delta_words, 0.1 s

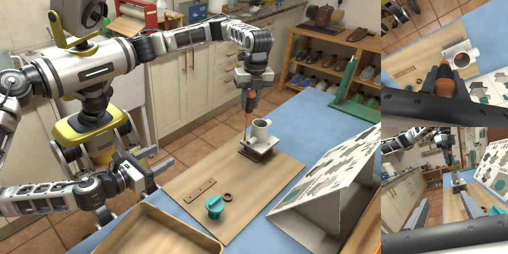R -86 505 549, 73 6 68, 69 -1 -73, 65. L 189 467 751, 0 100 1, 100 0 8, 29. Base. Camera 1494, -1 60 80, 100 1 0

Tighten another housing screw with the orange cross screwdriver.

R right 0 L down 2 cw 29 close 10 B500500500
